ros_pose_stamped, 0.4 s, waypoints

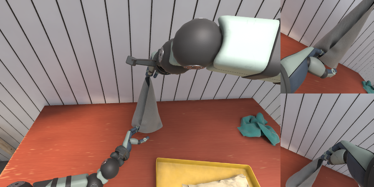R 525 -55 1280, 29 26 -92, 95 -22 24, 0, tips 11 43 101, 18 37 104, 3 44 106, -11 38 102. L 472 -45 991, 26 -97 -4, -97 -26 -1, 36, tips 13 -16 104, 18 -64 105, 3 -64 105, -11 -64 102. Base. Head -3 42. Camera 138 -4 1541, 74 -4 -67, -5 -100 0
right_pose: {position: {x: 0.5253, y: -0.0551, z: 1.2804}, orientation: {x: -0.757, y: -0.623, z: -0.197, w: 0.007}}
right_gripper: {position: 0.0000}
right_thumb: {thumb_x: 0.0113, thumb_y: 0.0431, thumb_z: 0.1014}
right_index: {index_x: 0.0177, index_y: 0.0372, index_z: 0.1036}
right_middle: {middle_x: 0.0028, middle_y: 0.0440, middle_z: 0.1058}
right_ring: {ring_x: -0.0107, ring_y: 0.0380, ring_z: 0.1022}
left_pose: {position: {x: 0.4722, y: -0.0446, z: 0.9913}, orientation: {x: 0.571, y: -0.442, z: 0.549, w: 0.420}}
left_gripper: {position: 0.0358}
left_thumb: {thumb_x: 0.0128, thumb_y: -0.0156, thumb_z: 0.1042}
left_index: {index_x: 0.0176, index_y: -0.0639, index_z: 0.1051}
left_middle: {middle_x: 0.0033, middle_y: -0.0640, middle_z: 0.1053}
left_ring: {ring_x: -0.0108, ring_y: -0.0644, ring_z: 0.1019}
base: {forward: 0.0000, left: 0.0000, turn_left: 0.000}
head: {pan: -0.054, tilt: 0.732}

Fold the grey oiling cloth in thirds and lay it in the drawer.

right_pose: {position: {x: 0.5255, y: -0.0557, z: 1.2799}, orientation: {x: -0.756, y: -0.624, z: -0.197, w: 0.007}}
right_thumb: {thumb_x: 0.0185, thumb_y: 0.0710, thumb_z: 0.0803}
right_index: {index_x: 0.0146, index_y: 0.0170, index_z: 0.0907}
right_middle: {middle_x: 0.0040, middle_y: 0.0306, middle_z: 0.0987}
right_ring: {ring_x: -0.0106, ring_y: 0.0387, ring_z: 0.1022}
left_pose: {position: {x: 0.4682, y: -0.0443, z: 0.9973}, orientation: {x: 0.571, y: -0.450, z: 0.540, w: 0.423}}
left_gripper: {position: 0.0356}
left_thumb: {thumb_x: 0.0129, thumb_y: -0.0153, thumb_z: 0.1043}
left_index: {index_x: 0.0177, index_y: -0.0641, index_z: 0.1050}
left_middle: {middle_x: 0.0033, middle_y: -0.0638, middle_z: 0.1051}
left_ring: {ring_x: -0.0109, ring_y: -0.0642, ring_z: 0.1019}
base: {forward: 0.0002, left: -0.0004, turn_left: 0.000}
head: {pan: -0.055, tilt: 0.732}
